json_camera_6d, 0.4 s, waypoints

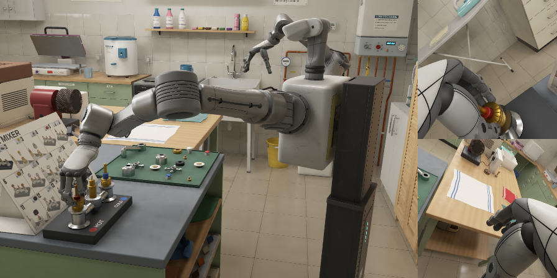R 227 -322 1906, -1 96 28, -86 -16 49, 104, tips 9 -10 133, 25 112 135, 7 113 135, -11 113 131. L -373 165 1137, -2 96 28, 26 -27 93, 31, tips 14 -24 134, 26 -71 135, 6 -73 135, -11 -44 64. Base. Camera 1464, 2 -96 -28
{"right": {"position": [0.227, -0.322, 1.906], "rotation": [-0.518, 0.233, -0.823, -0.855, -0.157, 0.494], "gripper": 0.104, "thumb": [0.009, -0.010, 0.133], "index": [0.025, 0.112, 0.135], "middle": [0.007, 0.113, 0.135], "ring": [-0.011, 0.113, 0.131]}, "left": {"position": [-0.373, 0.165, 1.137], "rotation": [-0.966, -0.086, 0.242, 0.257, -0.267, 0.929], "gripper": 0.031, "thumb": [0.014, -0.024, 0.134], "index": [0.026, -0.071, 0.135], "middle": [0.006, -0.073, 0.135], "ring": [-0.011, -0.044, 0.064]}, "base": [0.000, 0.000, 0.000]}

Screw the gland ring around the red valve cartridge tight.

{"right": {"position": [0.227, -0.323, 1.905], "rotation": [-0.518, 0.233, -0.823, -0.855, -0.159, 0.493], "gripper": 0.104, "thumb": [0.009, -0.010, 0.133], "index": [0.025, 0.112, 0.135], "middle": [0.007, 0.113, 0.135], "ring": [-0.011, 0.113, 0.131]}, "left": {"position": [-0.371, 0.165, 1.138], "rotation": [-0.474, -0.258, 0.842, 0.880, -0.119, 0.459], "gripper": 0.016, "thumb": [0.016, -0.059, 0.122], "index": [0.023, -0.054, 0.129], "middle": [0.006, -0.055, 0.127], "ring": [-0.011, -0.045, 0.061]}, "base": [0.000, 0.000, -0.001]}
